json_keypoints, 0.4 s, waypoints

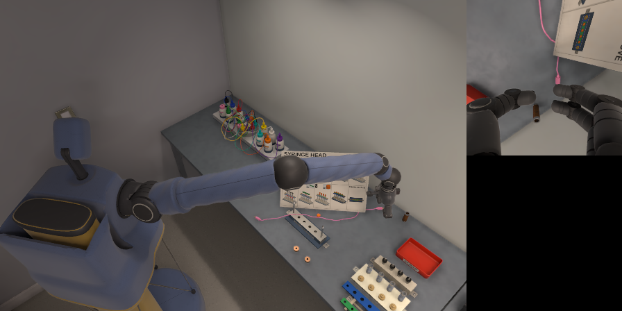R 433 -1184 98, 17 -12 -98, 98 15 15, 26, tips 0 -25 158, 15 24 160, -15 23 160. Base. Camera -585 -845 1402, 67 24 -70, 23 -97 -10
{"arm": {"points": [412.4, -1170.0, 215.6, 410.1, -1187.5, 94.7, 455.4, -1180.5, 101.7], "thumb": [0.0, -25.3, 158.1], "index": [15.2, 23.8, 159.9], "middle": [-15.2, 23.5, 159.6]}, "base": [0.0, 0.0, 0.000]}

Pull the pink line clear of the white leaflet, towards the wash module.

{"arm": {"points": [423.8, -1170.0, 210.3, 422.3, -1184.8, 89.7, 460.2, -1178.0, 94.6], "thumb": [0.0, -20.4, 156.1], "index": [15.2, 19.0, 157.9], "middle": [-15.2, 18.9, 158.6]}}
